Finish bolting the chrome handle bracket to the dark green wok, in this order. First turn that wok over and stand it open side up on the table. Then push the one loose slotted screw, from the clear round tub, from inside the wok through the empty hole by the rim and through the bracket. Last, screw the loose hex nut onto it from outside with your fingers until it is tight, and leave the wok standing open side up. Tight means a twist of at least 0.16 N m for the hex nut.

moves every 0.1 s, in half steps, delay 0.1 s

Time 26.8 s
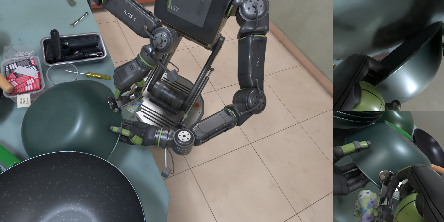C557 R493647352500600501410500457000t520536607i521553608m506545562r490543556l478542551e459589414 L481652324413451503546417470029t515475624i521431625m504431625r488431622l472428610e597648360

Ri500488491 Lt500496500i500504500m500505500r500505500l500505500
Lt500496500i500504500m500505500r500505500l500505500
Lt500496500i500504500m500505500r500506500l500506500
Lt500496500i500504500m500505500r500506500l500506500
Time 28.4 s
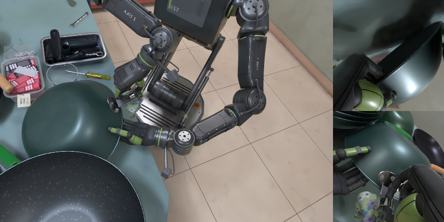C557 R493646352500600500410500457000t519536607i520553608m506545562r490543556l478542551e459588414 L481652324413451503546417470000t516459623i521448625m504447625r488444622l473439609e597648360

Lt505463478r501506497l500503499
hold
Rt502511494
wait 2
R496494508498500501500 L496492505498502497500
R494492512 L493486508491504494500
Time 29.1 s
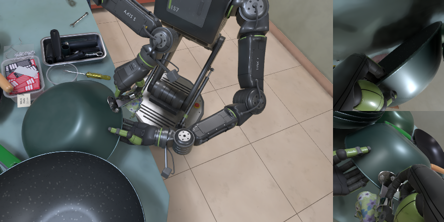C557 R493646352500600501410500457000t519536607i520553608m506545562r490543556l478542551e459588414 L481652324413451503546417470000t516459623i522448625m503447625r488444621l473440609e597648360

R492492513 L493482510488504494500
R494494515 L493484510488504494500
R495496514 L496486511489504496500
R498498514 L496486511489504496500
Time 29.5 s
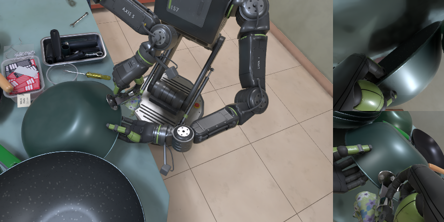C557 R491646354500600500410500457000t519536607i520553608m506545562r490543556l478542551e457588415 L480650326411455509543413477000t516459623i522448625m503447625r488444621l473440609e598645358

R496498515 L496486511488504497500
R499500516 L497488512489504498500
L497490510493502498500
R499498506 Lr500505498l502503500
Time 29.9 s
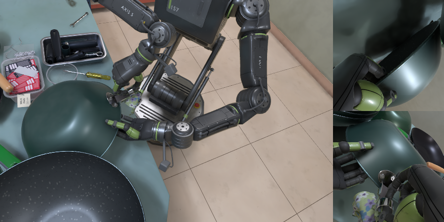C557 R491646357500600500410500457000t519536607i520553608m506545562r490543556l478542551e455588416 L479648328411457515540410484000t516459623i522448625m503447625r488444621l473440609e598643357

hold
hold
R500498503
hold
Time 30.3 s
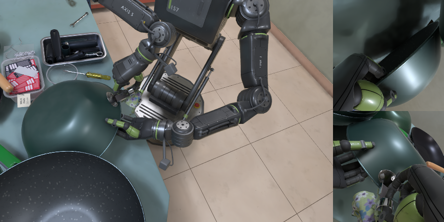C557 R491646357500600500410500457000t519536607i520553608m506545562r490543556l478542551e455588417 L479648329410458515540409485000t516459623i522448625m503447625r488444621l474440609e598642357

hold
R500494503
Lm502514492l500503499
R500496503
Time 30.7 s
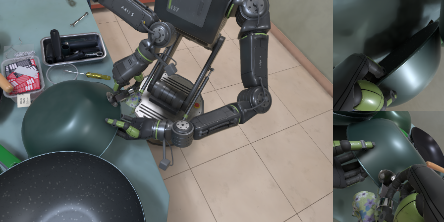C557 R491646357500600500410500457000t519536607i520553608m506545562r490543556l478542551e455588417 L479648329410458515540409485000t516459623i522448625m503447625r488444621l474440609e598642357

hold
hold
R500500503t501506497i501493495
Rt500501500i500499500 Lt504464479
Rt500498500i500502500
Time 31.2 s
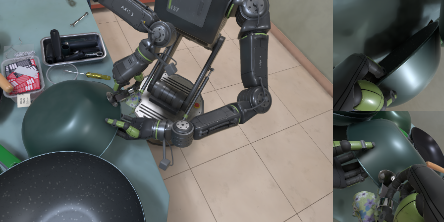C557 R491646357500600500410500457000t520536607i520553608m506545562r490543556l478542551e455588416 L479648329410458515540409485000t516459623i522448625m503448625r488444621l473440609e598642357

Rt500496500i500505500
Rt499491499i499512500m500499502r500499502l500499501
Rt497480499i497520500m500499506r500498504l500499503
Rt497481498m500498507r500497505l501498506
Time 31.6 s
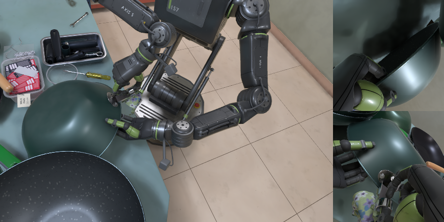C557 R491646357500600500410500457005t520532607i520559608m506545563r490543556l478541551e455588416 L479648329410458515540409485000t516459623i522448625m503448625r488444621l473440609e598642357

Rt497488500i497509500m500499507r500499506
Rt499500500m500500506l500500502
Rr500501503l500500502
Rt500504499r500500502
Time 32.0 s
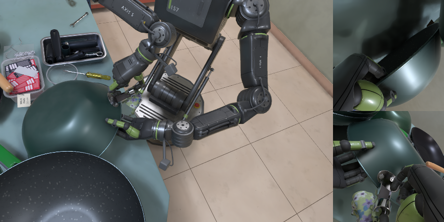C557 R491646357500600500410500457029t516515607i517574608m506543572r490541563l478539556e455588416 L479648329411458515540409485000t516459623i522448625m503448625r488444621l474440609e598642357

Rr500500502
Rl500500502 Lm503515491l499503499
Rr500499501
Rr500499501l501500501
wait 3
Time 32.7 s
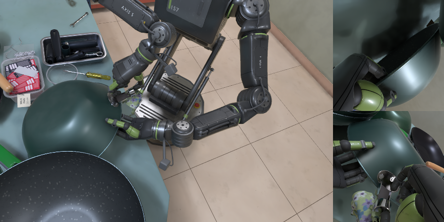C557 R491646357500600500410500457025t516519606i516574608m506544574r490540566l479539559e455588416 L479648329411458515540409485000t515459623i522448625m502448625r488444621l473441609e598642357

hold
hold
hold
R501496504
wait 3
R501488504501494504500t500497500i500503499
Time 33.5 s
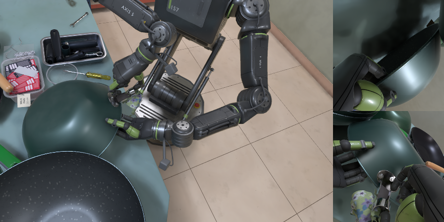C557 R491646357500600500410500457025t516519606i516574608m506544574r490540566l479539559e455588416 L479648329411458516540409485000t515459623i522448625m502448625r488444621l473441609e598642357

R502478506503486510500
R506470508505480516500
R507470510507476520500
R507476510507474522500
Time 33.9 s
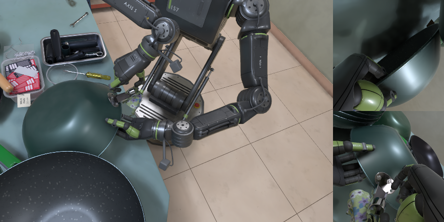C557 R492642358492600502414494449028t517517607i516577607m506544574r490540566l479539559e456585417 L479648329411458516540409485000t515459623i522448625m502448625r488444621l473441609e598642357

R509486508507474522500
R509492508507474522500 Lm503516490l499503500
R510496510507474520500
R510496510507472520500
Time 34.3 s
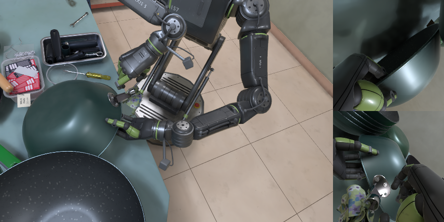C557 R493639359475597504428484432029t516517607i516577607m506544574r490540566l479539559e460581416 L479648329411458516540409485000t515459623i522448625m503448625r488444621l473441609e598642357

R510496510507472522500e514482499 Lm501514492l499504499
R510496510507472522500e517480500
R510496510507474520500 Lt503464480m500513493l500505499
R510498510507474520500 Lm499511494
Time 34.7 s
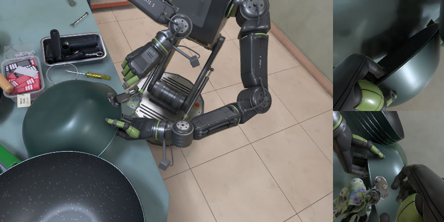C557 R495638361456590502450478416029t516517607i516577607m506544574r490540566l479539559e464576416 L479648329411458516540410485000t516459623i522448625m507448625r488444621l473441609e598642357

R508498511507472522500 Lm498509495
R508498511507472522500
R508498511507474520500
R508498511507474520500 Lm499511494l501505499
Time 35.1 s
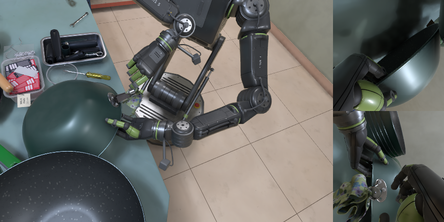C557 R496638362444583498470477407029t516517607i516577607m506544574r490540566l479539559e466574416 L479648329411458516540410485000t516459623i522448625m506448625r488444621l473441609e598642357

R508498511506472521500
R508498511507472522500e512482503
R507498510508474521500e514480505
R507502510507474520500e510488503
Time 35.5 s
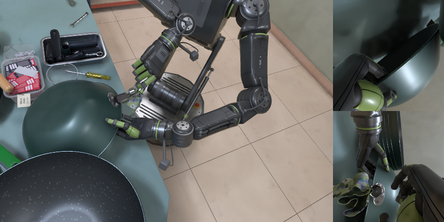C557 R498638364432573489494479402029t516517607i516577607m506544574r490540566l479539559e468571416 L479648329411458516540410485000t516459623i522448625m507448625r488445621l473441609e598642357

R507506510506472521500e499506498
R507510510507472522500e491518494
R506514508508472521500
R505514506507474520500
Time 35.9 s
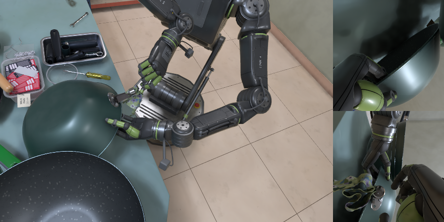C557 R500639365425562478517486403029t516517607i516577607m506544574r490540566l479539559e468571416 L479648329411458516540410485000t516459623i522448625m507448625r488445621l473442609e598643357

R506516508506474521500e496508495 Lt504464480l501506498
R504516509507472522500e488520494
R504516509508472521500e489514498
R503516508507474520500e492512499
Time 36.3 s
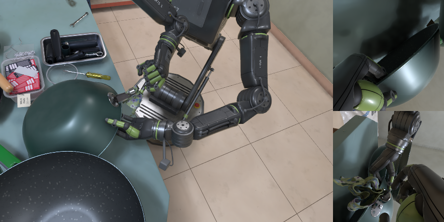C557 R501642365421551465539496408029t516517607i516577607m506544574r490540566l479539559e467573415 L479648329411458516540410485000t516459623i522448625m507448625r488445621l473442609e598642357

R503516508507472520500e484522499
R503514508506472521500e477524500
R504514509506472521500e480524500
R503514508508474521500e477524502
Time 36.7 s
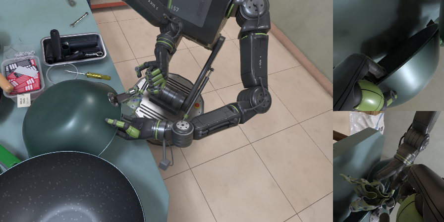C557 R502646366423540451557509418029t516517607i516577607m506544574r490540566l479539559e464577415 L479648329411458515540410485000t516459623i522448625m507448625r488445621l474442609e598642357

R503516508508474521500e475522504
R503516508506472521500e476522505
R503514508506474521500e475522506
R503510508505478516500e473522508 Li498520490r501505498l502505498
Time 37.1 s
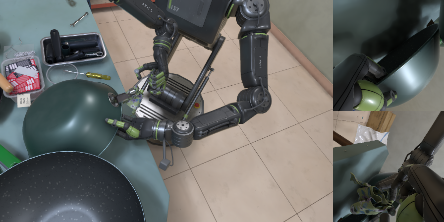C557 R503649366428531438570524432029t516517607i516577607m506544574r490540566l479539559e459582416 L479648329411458515540410485000t516459623i522448625m507448625r488445621l474442609e598642357

R502508506504484512500e475522506
R500504503502492506500e484514505
hold
Lt504465480i500519490l501504498
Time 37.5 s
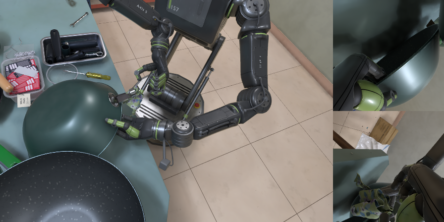C557 R504651367434527430574533442029t516517607i516577607m506544574r490540566l479539559e455586417 L479648329411458515540410485000t516459623i520448625m507448625r488445621l474442609e598642357

R500496503500500500500
Rt499497502i499502502
R499498496e496508501 Ll501503499
R496498488e488516504
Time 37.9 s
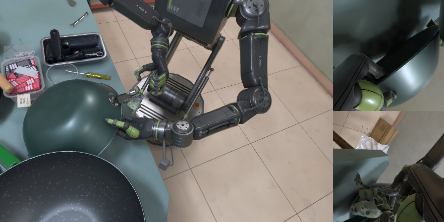C557 R504651367434527430575533442030t516516607i516578608m506544574r490540566l479539559e455586417 L479648329411458515540410485000t516459623i520448625m507448625r488445621l474441608e598643357

R491500484e485518506
R485502484e482518509
R482506486e478520511
R479506488e475522514
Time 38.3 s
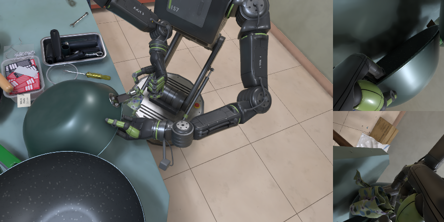C557 R501652363434527430574533442033t516514609i515579609m506544574r490540566l479539559e450591419 L479648329411458516540409485000t516459623i520448625m507448625r488445621l474441608e598642357

R481508492e475524514
R480506493e478522514
R484506495 Lt505465480m498512493l500502499
R488502497
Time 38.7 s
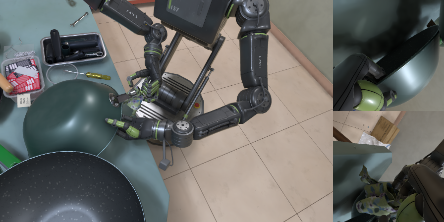C557 R497654360434527430574533442033t516514609i515579609m506544574r490540566l479539559e447594421 L479648329411458516540409485000t516459623i520447625m507448625r488445621l474441608e598642357

R494500499501500502500
hold
hold
hold
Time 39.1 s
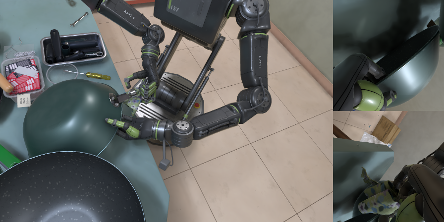C557 R496654360433527430574534442033t516514609i515579609m506544574r490540566l479539559e446595422 L479648329411458515540409485000t515459623i520447625m505448625r488445621l474441608e598642357

hold
hold
hold
Rt501505498i501495499
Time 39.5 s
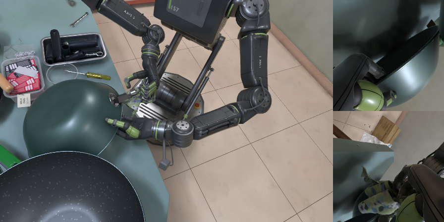C557 R496654360433527430574534442033t516514609i515579609m506544574r490540566l479539559e446595422 L479648329411458515540409485000t515459623i520447625m505448625r488445621l474441608e598642357

hold
hold
Rt501505499i501494499
Rt500504500
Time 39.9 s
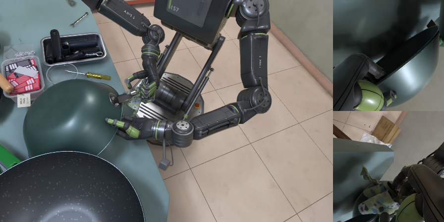C557 R496654360433527430574534442026t516518607i516575608m506544574r490540566l479539559e446595422 L479648329411458516540409485000t515459623i520447625m505448625r488445621l474441608e598642357

Ri500495500 Lt506465480r500505498l499502500
Rt500502500i500495500
Ri500495500
Rt501503500i501495500 Ll500503499
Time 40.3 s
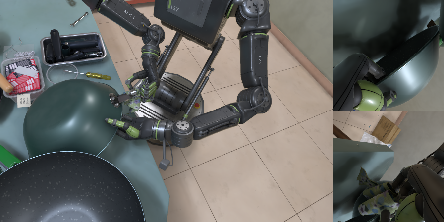C557 R496654360434527430574534442018t517523607i517568608m506544574r490540566l479539559e446595422 L479648329411458516540409485000t515459623i520447625m505448625r488445621l473441608e598642357

Rt501504500i501495500
Rt501504500i501495500
Rt500504500i500495500
Rt500504500i500495500
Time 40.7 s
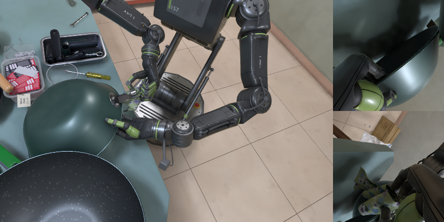C557 R496654360434527430574534442011t518527607i518562608m506544574r490540566l479539559e446595422 L479648329411458516540409485000t515459623i520447625m505448625r488445621l473441608e598642357

Rt500504500i501495500
Rt500504500i501495500
Rt500504500i501495500
Rt500504500i500495500
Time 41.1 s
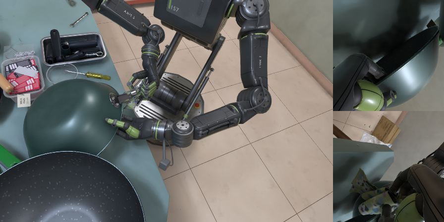C557 R496654360433527430574534442003t518532607i519556608m506544574r490540566l479539559e446595422 L479648329411458516540409485000t515459623i520447625m505448625r488445621l473441608e598642357

Rt500504499i500495499
Rt500504500i500495499
Rt500504499
Rt500505499i501496498
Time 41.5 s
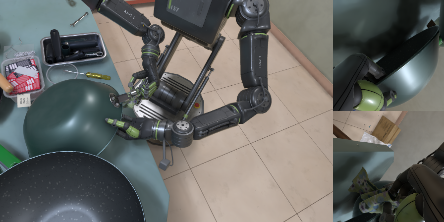C557 R496654360433527430574534442000t518535607i519551608m506544574r490540566l479539559e446595422 L479648329411458516540409485000t515459623i520447625m505448625r488445621l473441608e598642357

Rt500504498i501496497
Rt501510494i502490493m500500498r500501498l500500498
Rt502516490i503485489m500500497r500500497
Rt502517490i503484488m500500497r500500497l501500497
Rt502516490m500500497r500500497
